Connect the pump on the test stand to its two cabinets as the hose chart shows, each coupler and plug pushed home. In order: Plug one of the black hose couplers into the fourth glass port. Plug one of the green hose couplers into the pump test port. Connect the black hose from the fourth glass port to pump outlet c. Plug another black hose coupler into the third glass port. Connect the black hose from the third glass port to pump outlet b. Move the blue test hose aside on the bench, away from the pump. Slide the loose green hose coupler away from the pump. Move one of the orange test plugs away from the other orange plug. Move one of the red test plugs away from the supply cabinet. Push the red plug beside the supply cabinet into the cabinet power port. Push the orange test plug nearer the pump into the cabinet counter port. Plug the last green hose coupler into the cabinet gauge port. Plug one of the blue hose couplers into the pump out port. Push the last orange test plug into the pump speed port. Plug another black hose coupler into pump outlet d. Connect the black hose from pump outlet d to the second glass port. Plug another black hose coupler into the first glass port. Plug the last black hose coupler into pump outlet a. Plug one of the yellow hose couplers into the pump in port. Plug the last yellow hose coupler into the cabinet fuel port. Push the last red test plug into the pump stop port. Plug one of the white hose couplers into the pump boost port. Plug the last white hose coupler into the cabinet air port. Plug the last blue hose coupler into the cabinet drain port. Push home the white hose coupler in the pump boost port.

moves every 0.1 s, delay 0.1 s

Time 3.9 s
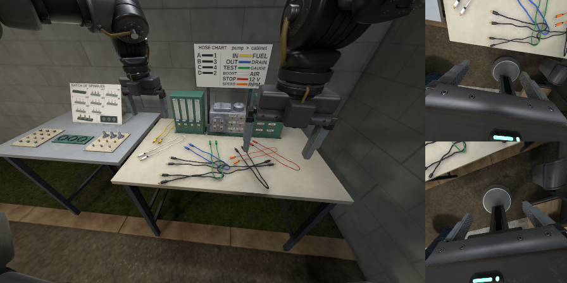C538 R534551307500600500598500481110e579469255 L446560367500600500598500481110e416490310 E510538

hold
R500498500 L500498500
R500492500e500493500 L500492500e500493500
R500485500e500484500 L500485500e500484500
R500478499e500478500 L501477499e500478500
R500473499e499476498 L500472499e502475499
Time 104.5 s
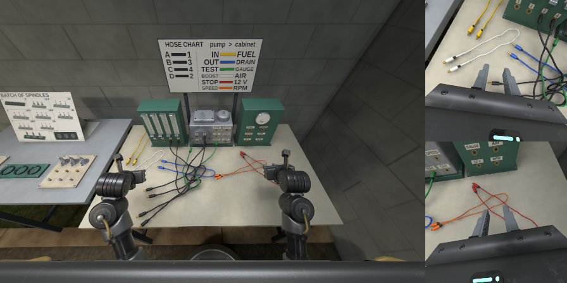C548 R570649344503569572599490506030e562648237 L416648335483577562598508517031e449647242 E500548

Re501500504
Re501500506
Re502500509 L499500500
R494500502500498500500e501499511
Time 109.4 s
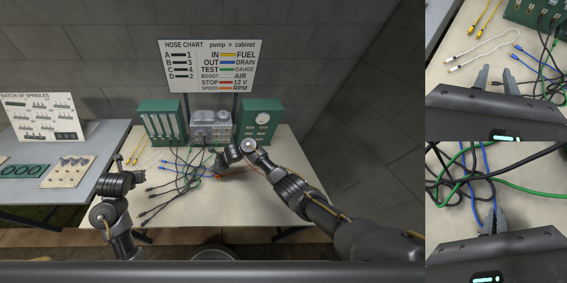C548 R498679356451586512524500597005e571622300 L416648335483577562598508517031e448647242 E500548

hold
R502499499
R505497499
R510494498
R514491498
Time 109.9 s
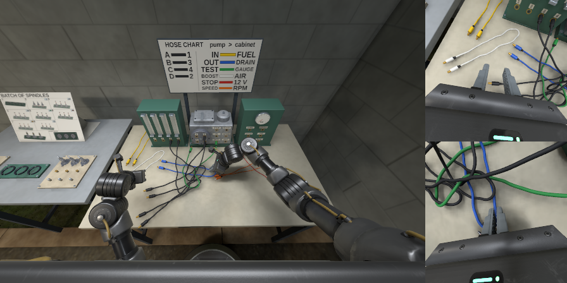C548 R499678356451586512524500597005e572623300 L416648335483577562598508517031e448647242 E500548

R518488498e518497501
R521486499500501501500e525494503
R525486501500501502500e532490504
R527486504500501504500e537486504
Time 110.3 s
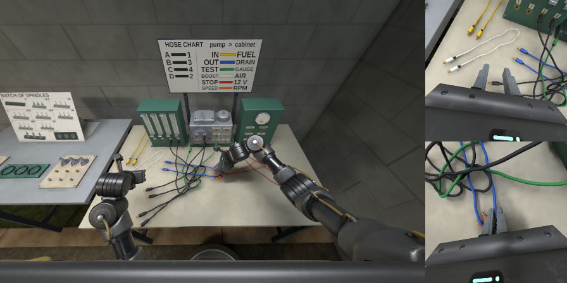C548 R506674355451586513524500597005e579621300 L416647335483577562598508517031e448647242 E500548

R529485506501501505500e537486502
R529485507501502505500e533489499
R529485507501502505500e533488498
R529485507501502505500e532488497
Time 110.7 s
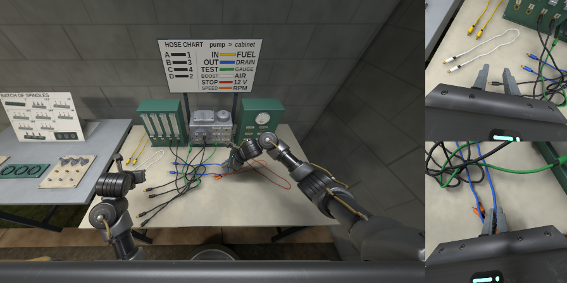C548 R517668357447583515527500596005e593617301 L416647335483577562598508517031e448647242 E500548

R530485507501502505500
R530485507501502505500
R530485507502502505500
R529485507502502504500
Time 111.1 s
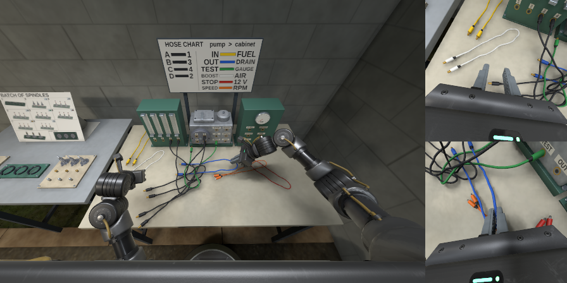C548 R529662360442579518529500596005e605612299 L416647335483577562598508517031e448647242 E500548

R530485507501502504500
R530484508501502505500
R530485507502502505500
R529485506502502505500
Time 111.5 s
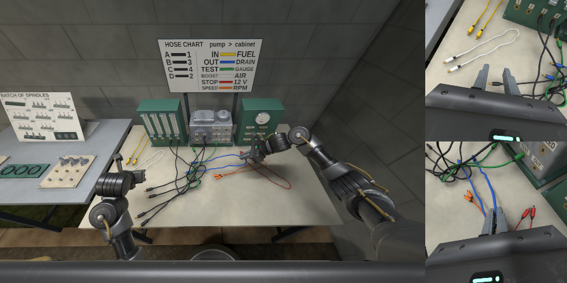C548 R541656363437575521532500595005e613609296 L416647335483577562598508517031e448647242 E500548

R528482505502502505500
R526479502502503505500
R524476499502504505500
R521475497502505505500
